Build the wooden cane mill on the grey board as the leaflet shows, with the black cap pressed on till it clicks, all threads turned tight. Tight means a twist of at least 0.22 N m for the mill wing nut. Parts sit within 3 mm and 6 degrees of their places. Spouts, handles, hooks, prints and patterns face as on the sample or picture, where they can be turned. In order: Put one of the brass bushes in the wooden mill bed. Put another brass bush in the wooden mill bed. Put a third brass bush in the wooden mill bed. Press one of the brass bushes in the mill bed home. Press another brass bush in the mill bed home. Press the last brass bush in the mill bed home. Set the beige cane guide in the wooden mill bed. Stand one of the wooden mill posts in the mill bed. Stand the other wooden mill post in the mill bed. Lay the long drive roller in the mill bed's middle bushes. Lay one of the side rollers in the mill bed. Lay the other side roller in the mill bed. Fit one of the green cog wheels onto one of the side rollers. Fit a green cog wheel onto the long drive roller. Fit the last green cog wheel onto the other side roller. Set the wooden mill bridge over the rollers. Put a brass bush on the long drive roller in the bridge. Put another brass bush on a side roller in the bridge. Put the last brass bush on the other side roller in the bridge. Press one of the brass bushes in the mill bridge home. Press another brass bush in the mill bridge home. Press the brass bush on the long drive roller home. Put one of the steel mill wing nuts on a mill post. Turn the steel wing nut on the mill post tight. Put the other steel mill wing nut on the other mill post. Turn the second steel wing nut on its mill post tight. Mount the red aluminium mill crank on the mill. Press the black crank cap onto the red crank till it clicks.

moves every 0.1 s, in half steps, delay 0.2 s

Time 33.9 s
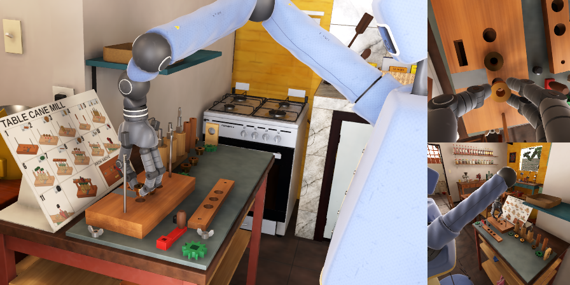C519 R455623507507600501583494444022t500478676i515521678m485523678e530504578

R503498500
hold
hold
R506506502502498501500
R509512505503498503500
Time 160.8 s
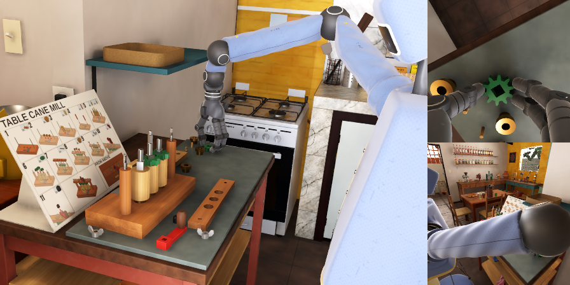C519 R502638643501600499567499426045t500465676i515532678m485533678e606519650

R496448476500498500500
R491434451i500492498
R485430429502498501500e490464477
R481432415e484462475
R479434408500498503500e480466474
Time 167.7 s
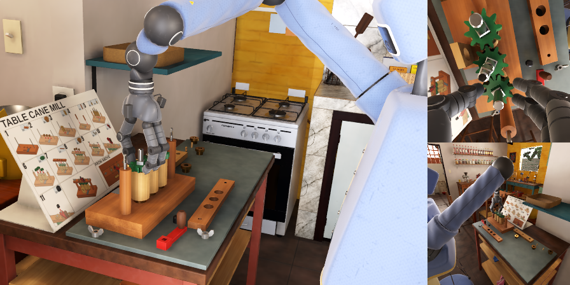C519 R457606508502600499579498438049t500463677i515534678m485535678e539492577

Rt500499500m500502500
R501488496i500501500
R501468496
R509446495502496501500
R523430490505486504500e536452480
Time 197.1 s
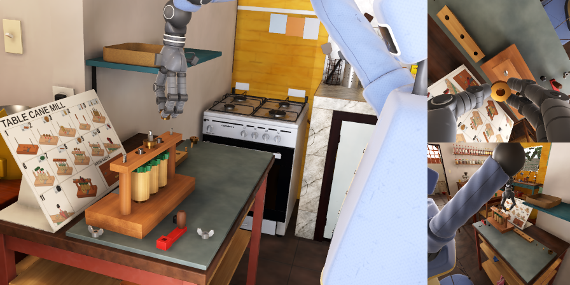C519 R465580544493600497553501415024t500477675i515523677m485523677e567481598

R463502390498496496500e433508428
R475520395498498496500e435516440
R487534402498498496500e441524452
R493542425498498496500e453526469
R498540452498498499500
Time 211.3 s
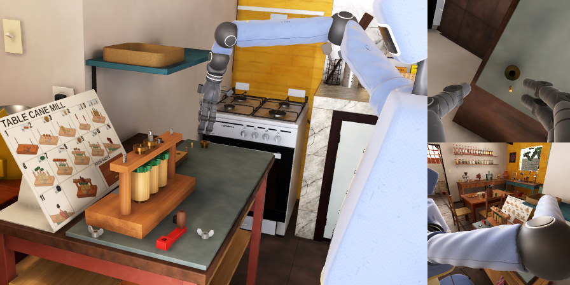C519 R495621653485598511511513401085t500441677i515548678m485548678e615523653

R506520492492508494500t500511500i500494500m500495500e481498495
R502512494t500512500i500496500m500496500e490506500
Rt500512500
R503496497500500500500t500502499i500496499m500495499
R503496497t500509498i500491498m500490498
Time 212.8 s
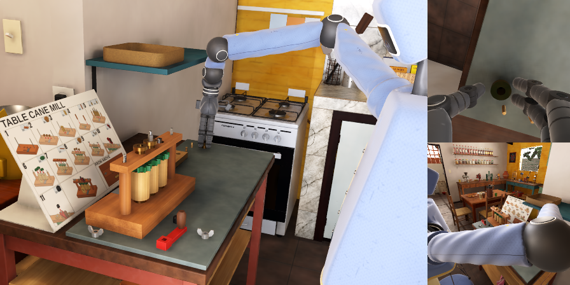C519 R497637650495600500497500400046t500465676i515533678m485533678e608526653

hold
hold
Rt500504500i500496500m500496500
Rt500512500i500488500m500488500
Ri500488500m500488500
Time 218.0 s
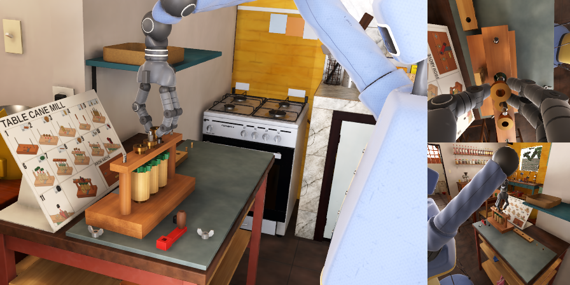C519 R463590529503600494585495448024t500477676i515522677m485524678e556484591

R504504501
R501506496
R499506494
R500504497t500523491i500483494m500479492
R501504498
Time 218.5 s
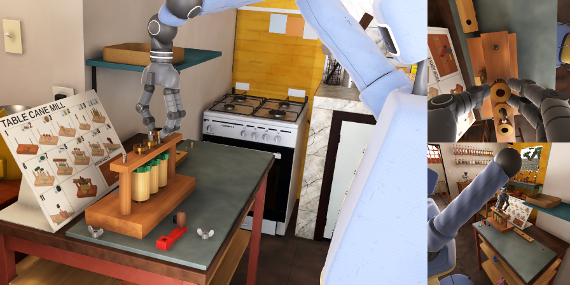C519 R465591532500600494586497448024t500477676i515522677m485524678e558485596

R501504498
R503504497
R503504497
R500504497
R500504497
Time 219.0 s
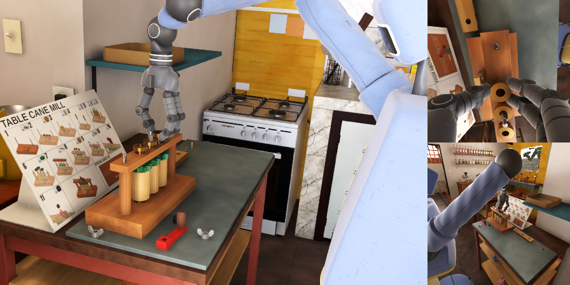C519 R465593532500600494585497448024t500477676i515522677m485524678e558486596

R501506496
R503506497
R501508498
hold
hold
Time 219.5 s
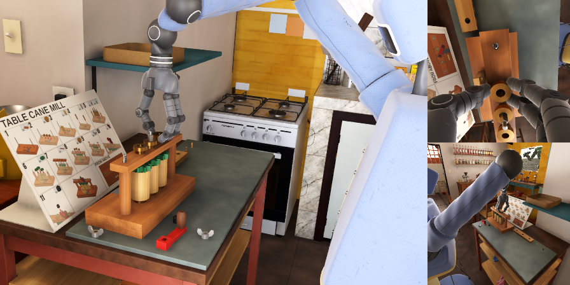C519 R465594531500600494586497448024t500477676i515522677m485524678e557487597

hold
R500488497e505492494
R500470497
R496464489
R492472481
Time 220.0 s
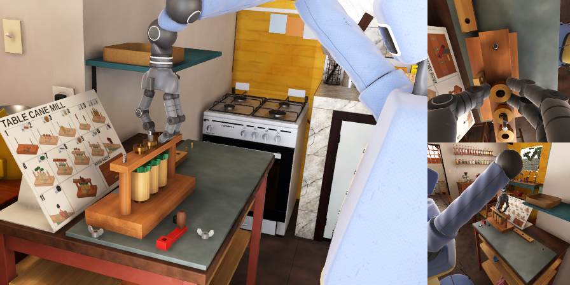C519 R465594532500600494585497448023t500477676i515521677m485524678e558486596

R493486484t500523490i500485495m500478491
hold
R501498498
hold
hold
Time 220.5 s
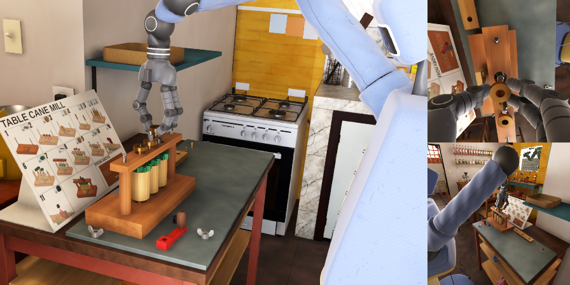C519 R463589529500600494586497448023t500477676i515521677m485524678e558484593

hold
hold
R501496496
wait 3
R508506506496500499500
R513514513494500498500
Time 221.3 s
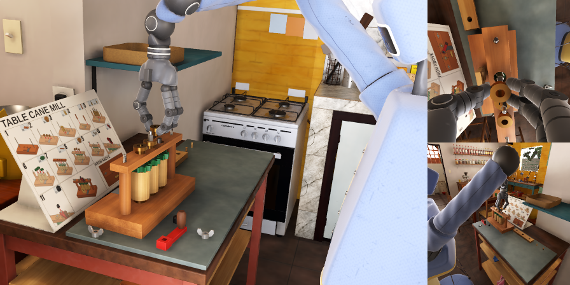C519 R463589529500600494586497448023t500477676i515521677m485524678e558484593

R510512513496500499500
R503506503
R501506496
R501506493
R501504496
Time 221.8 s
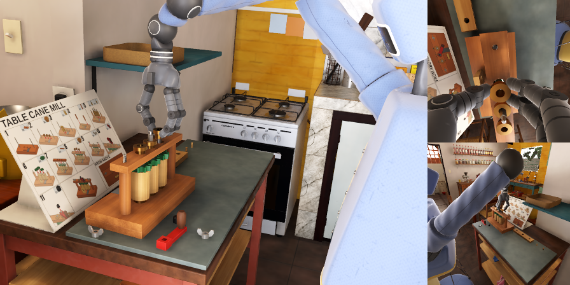C519 R465591532501600491586494448023t500477676i515521677m485524678e559487598

R501504498
R501504498
R500504497
R499502494
R499502494
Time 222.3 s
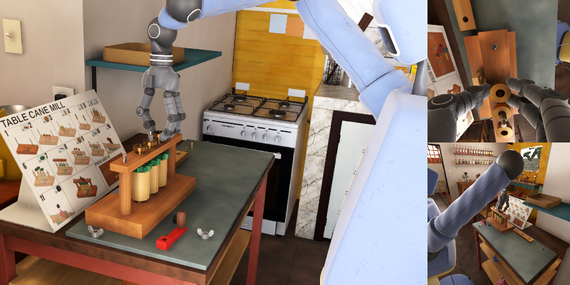C519 R465593532501600491585494448023t500477676i515521677m485524678e558488598

R502500494
R504498495
R504498498
R504500501
R502500501
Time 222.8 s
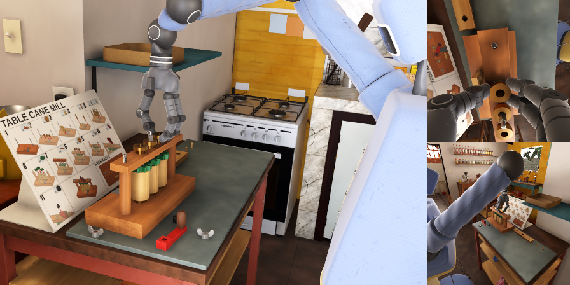C519 R465594531501600491585494448023t500477676i515521677m485523678e558488598

hold
R498500499
R497500500
R497500497
hold
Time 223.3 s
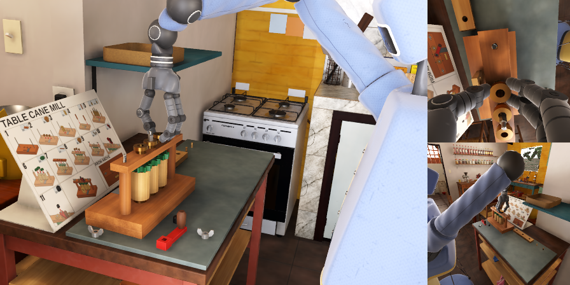C519 R465594532501600491586494448023t500477676i515521677m485524677e558488599

R501498493
R501500493
R502502494
R503504497
R501504498
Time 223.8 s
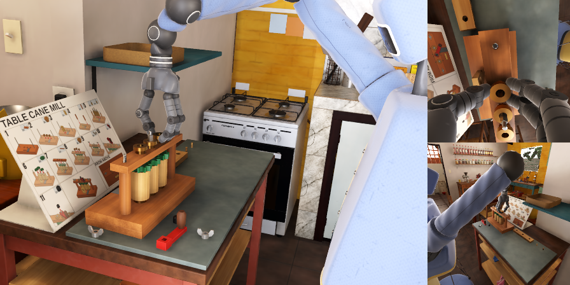C519 R465595531501600491585494448023t500477676i515521677m485524677e558489598

hold
hold
R500498497
hold
hold
hold
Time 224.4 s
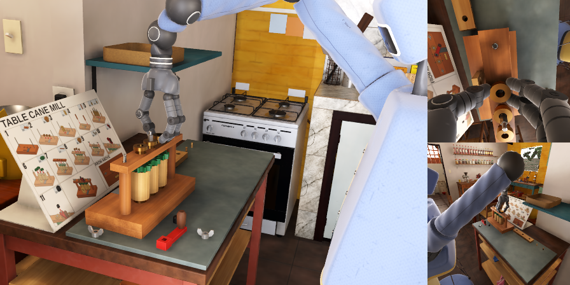C519 R465595531501600491585494448023t500477676i515521677m485524677e557489599

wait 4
Rt500517494i500490497m500484494
Rt500505498i500497499m500495498
Rt500499500i500501500m500501500
Rt500498500i500502500m500502500
Rt500497500i500503500m500503500
Rt500497500i500504500m500503500
Rt500497500
Ri500503500m500501500
R501496496i500503500
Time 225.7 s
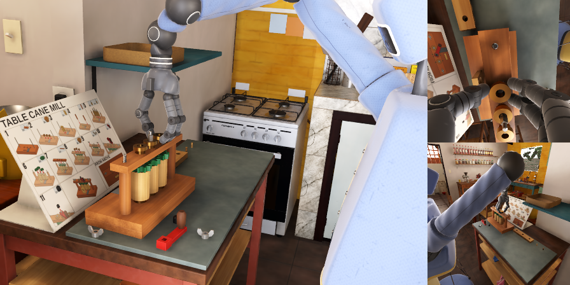C519 R465595532501600491586494448031t500473676i515524677m485527678e557489599

R503488497t500499500m500501500
R503478497t500499500
R501472498
R501472498t500499500
R501482498i500501500
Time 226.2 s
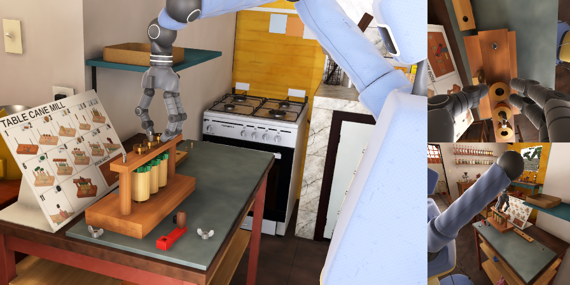C519 R465593531501600491586494449036t500470676i515529677m485529678e558488598

hold
R500498497
hold
R501496493t500504500i500496500m500496500
R498488486
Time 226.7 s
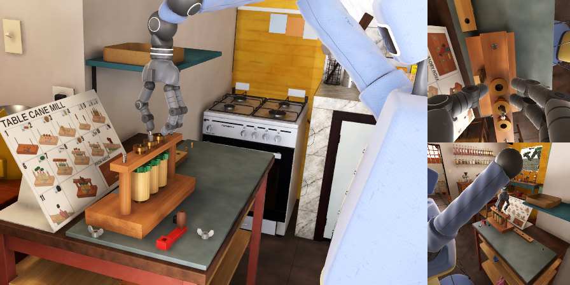C519 R465589532501600491586494448037t500469676i515529677m485529678e559486598

R498478478503500500500t500504500m500496500
R495472471t500504500i500497500m500496500
R492468462503498500500t500504500i500497500m500496500
R487466459504498498500t500504500i500497500m500496500
R481470454504500498500t500504500i500497500m500496500
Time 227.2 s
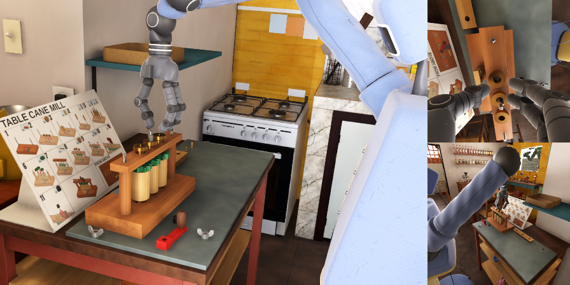C519 R464585528501600492585495448028t500474676i515525677m485525678e559484593

R477482448506502499500t500504500i500497500m500496500e472486439
R477496448506502499500t500504500i500497500m500496500e469492439
R481512451506500499500t500504500i500497500m500496500
R483524458504500498500t500504501i500497501m500496501
R484526469503500500500t500504501i500497501m500496501
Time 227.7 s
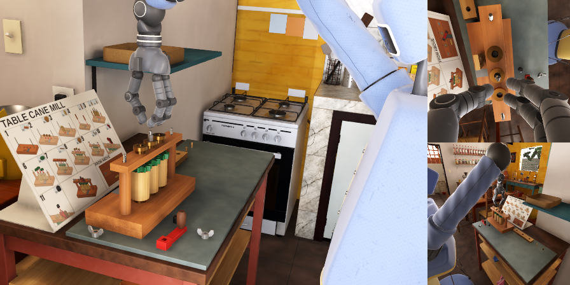C519 R459580516502600496585496448017t500481676i515521677m485519678e553480578

R490526477t500504500i500496500m500495500
R497522485502500501500t500506500i500495500m500494500
R499520492t500506500i500495500m500494500
R501522496t500505500i500495500m500494500
R501522498i500495500
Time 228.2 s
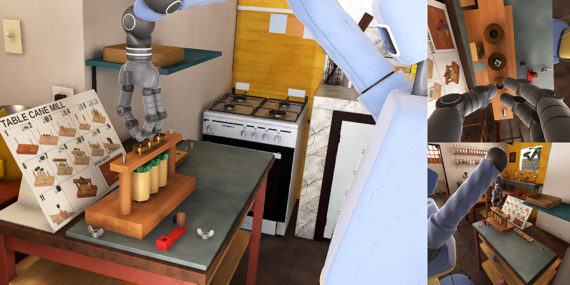C519 R456587508503600499585497448004t500487677i515516678m485512679e546483571

R500520497i500495500
R501524496i500499501
R500530497t500505498i500498500m500497499
R497530497t500505498i500499499
R498528499t500505498i500498499m500497499
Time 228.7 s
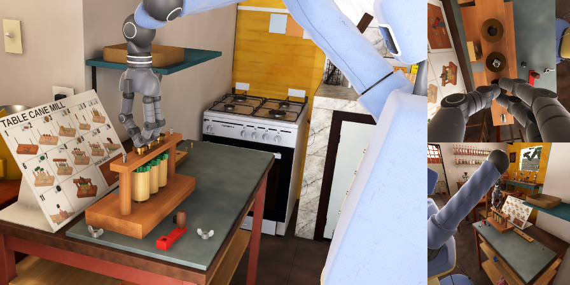C519 R456591508503600499585497448000t500492676i515509678m485506678e544485573

R500530497t500505498m500496498
R501534496i500497499m500495499
R501538496t500505498m500494498
R503538497t500506498i500496499m500493498
hold
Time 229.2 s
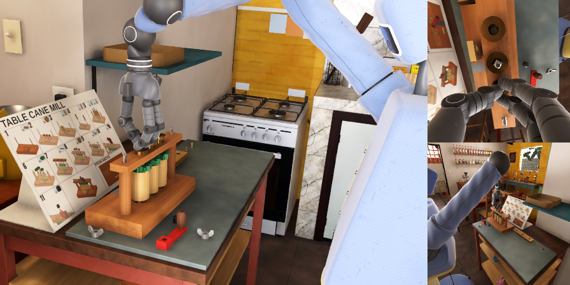C519 R455593508502600499585498448000t500495674i515508677m485506677e543486574

Rt500507498i500495499m500493498
Rt500508497i500495498m500492498
R503532497
R503512497t500509497i500494498m500491498
R504488498t500510496m500491497e506490492
R509458505t500511495i500493497m500490496e520476491
R518432519e534466499
R530426545t500512494i500492496m500489495e546464519
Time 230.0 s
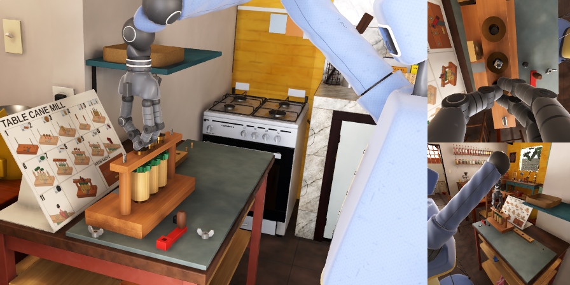C519 R455593508503600499585497448000t500495675i515507676m485505677e543486573

R536446567t500513494m500488495e550472537
R534488582t500513493i500491496e541492554
R528526579t500514493m500487494
R516542557t500514492i500490496
R507542526t500512494i500492497m500489495
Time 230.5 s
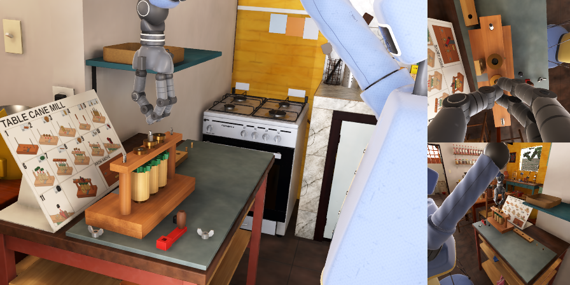C519 R463580523502600499585497448000t500496675i515507676m485505677e556478581

R503536505t500506497i500497499m500494497
R504528498t500500499i500501500m500498499
R503524497t500498500i500503501m500501500
R501524498
R501526498t500509496i500495498m500493497
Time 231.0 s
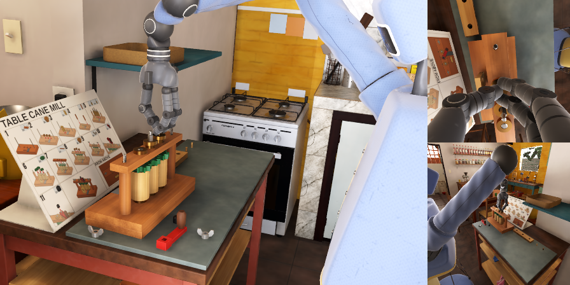C519 R465590531503600499585497448000t500495675i515507677m485505677e557483590

R500526497t500517491i500488494m500486494
R500526497t500520489i500485493m500483492
R501526496t500520489
R503530497t500517492i500488495m500484494
R500534497t500514494i500491497m500487496e489514501
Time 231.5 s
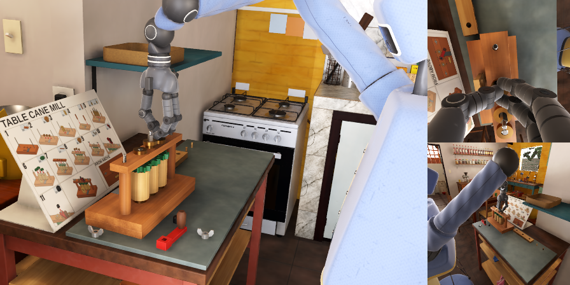C519 R465593531502600498585497448000t500497673i515506675m485505676e555485591

Rt500510496i500494498m500490497
Rt500506498i500497499m500493498
Rt500503500i500500501m500495500
R503534497t500500501i500502501m500497501
R503530497m500498501
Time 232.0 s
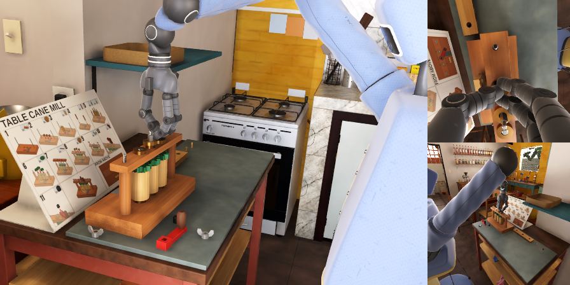C519 R465594531502600499585498448000t500497673i515506675m485505675e556485591

R503510497t500496502i500504502m500501502
R501488496t500490503i500507502m500508502
R500460490500500497500t500487503i500508502m500511502
R499434479t500489502i500507501m500510501
R489430460498500499500
R477446446500500497500
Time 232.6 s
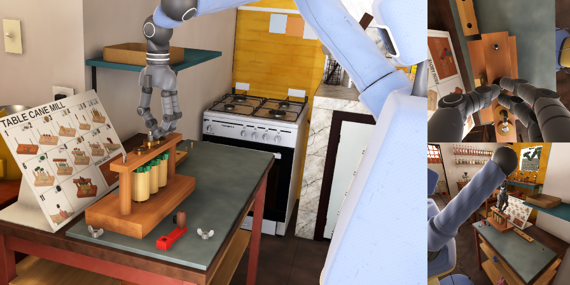C519 R464590531504600498585496448001t500488676i515513677m485511678e556483589

R473484450500500497500e471494451
R480512468
R490514487
hold
R503498497500500500500
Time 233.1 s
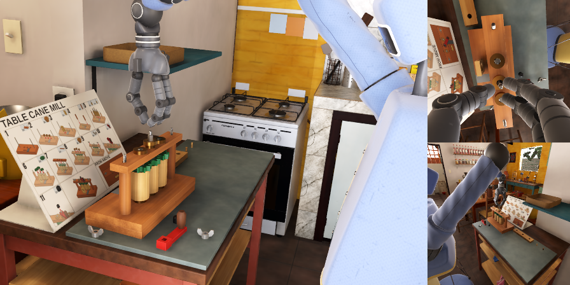C519 R459581521505600498585494448012t500482677i515517678m485516678e553479578

hold
R499504494
R502518494
R505530494
R504532495
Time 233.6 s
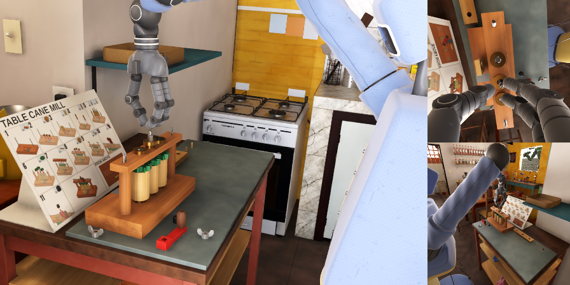C519 R459582520505600498585494448012t500482677i515517678m485516678e552480578

R504530495
R503522497
R503518497
R500518497
R500522497
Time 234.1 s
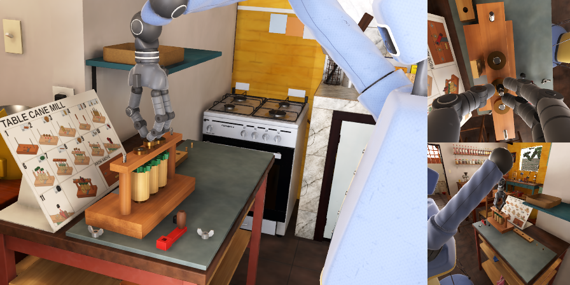C519 R460591520506600498585494448012t500482677i515517678m485516678e549484581

R500524497i500500501
R500526497
R500526497
R500530497
R500536497i500501502m500501502
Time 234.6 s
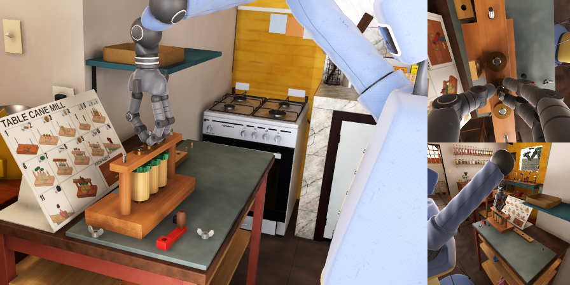C519 R460593520505600497585494448011t500482676i515516677m485516677e548486582

R498542499t500503499i500501501m500501501
R498542499t500507498i500498500m500498500
Rt500511496i500495499m500495499
Rt500516494i500490498m500490498
Rt500517493i500487497m500487497
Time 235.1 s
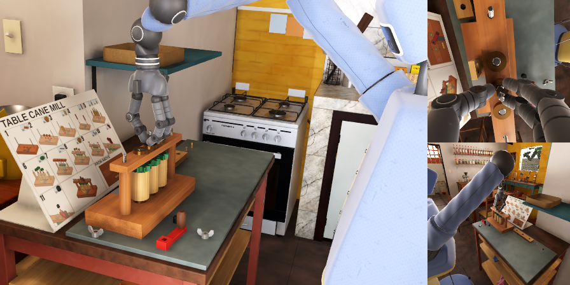C519 R460594520505600497585494448011t500482676i515516676m485516676e547487582

Rm500491498
Rt500511496i500495500m500497500
R505532497t500510496m500498500
R504518495t500501499i500503502m500505502
R504498495t500488502i500514504m500516504e504494498
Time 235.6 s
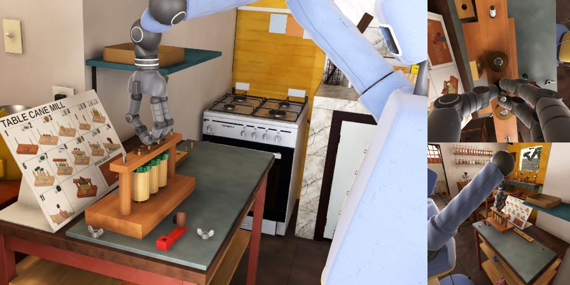C519 R459594520505600498585495448000t500488673i515510674m485508673e547487582

R504470495t500480503i500520504m500521504
R505444497t500481503i500521504m500522504
R505438497i500511501m500511501
R504452495t500497501i500503501m500504501
R500478497t500499500
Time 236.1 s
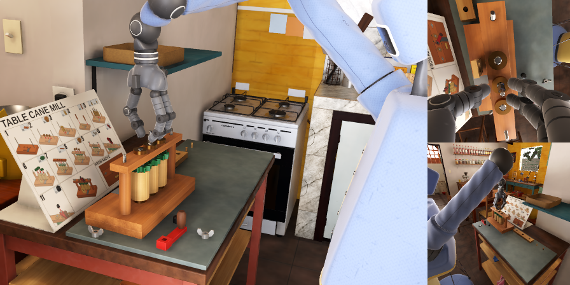C519 R460588520505600498585494448033t500471676i515527678m485527677e550483580

Ri500499500
hold
R501498496
Rt500499501i500501500m500501500
Rt500488504i500512503m500511503
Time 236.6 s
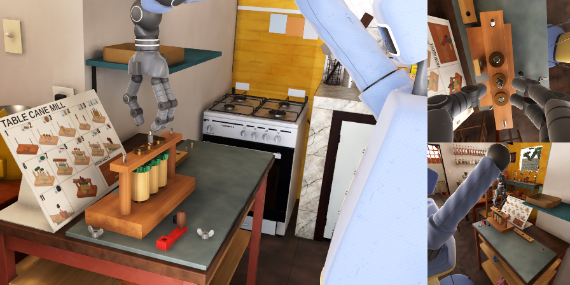C519 R460582520505600497585494448040t500468676i515530678m485531678e552480578

Rt500470506i500533505m500532505
Rt500455502i500544502m500543502
Rt500456497i500542497m500541497
Rt500470494i500527495m500528495
Rt500485496i500517496m500517496
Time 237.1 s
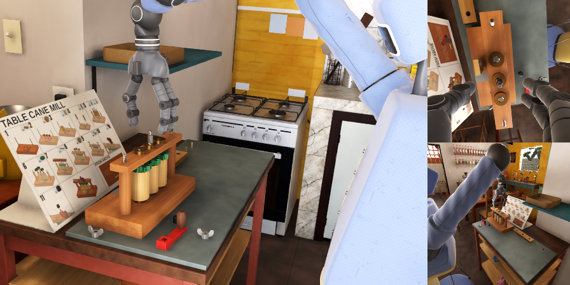C519 R460582520505600498585494448099t500439683i515560683m485560684e552480578

Rt500494498
Rm500504499
R502500494500496500500t500505500i500494500m500495500
R511504486499484502500t500512500i500488500m500488500
R523508475499470504500i500489500
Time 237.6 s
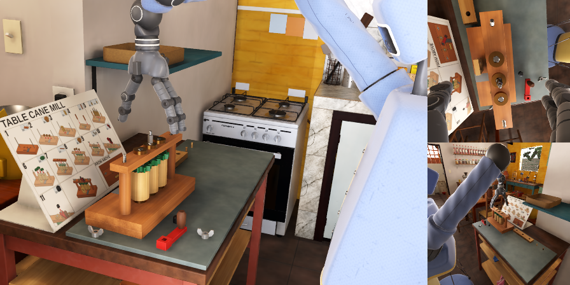C519 R460582520505600498585494448152t500408677i515591678m485590678e552480578

R532510467501458506500t500510499i500489499m500490499
R536510462501452506500t500507499i500489499m500490499e517488501
R538514459499450504500t500506500i500489500m500489500e517488501
R538516459499448504500t500506500i500488500m500488500e515490504
R537520460499448504500t500507500i500487500m500488500e510494503
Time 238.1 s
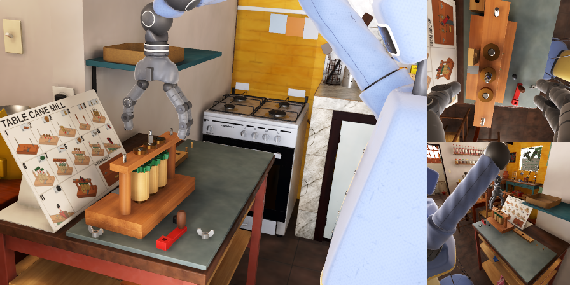C519 R466585513502600498597497476126t500424677i515572678m485573678e555478579

R539526462499448504500t500508500i500488500m500488500e506496502
R539532462500448503500t500508500i500488500m500488500e501498498
R539536462502448501500t500509500i500488498m500488500e497500495
R537544460502448501500t500509500i500488493m500488494e491504492
R536550462500450500500t500510500i500488488m500488489e485506490
